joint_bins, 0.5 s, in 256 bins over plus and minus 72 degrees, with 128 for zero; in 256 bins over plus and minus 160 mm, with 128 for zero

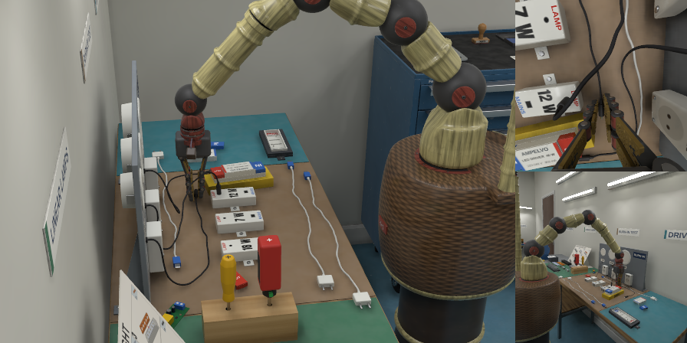R joints 14 42 18 79 -6 40 86, 682 -185 32, -1 -7 -100, 99 -11 0, 11. Torso joints 226. Base. Camera 815 1536 982, -16 -87 -46, -98 18 0

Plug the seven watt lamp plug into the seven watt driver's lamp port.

139 104 129 143 174 126 101 1 128 128 128 128
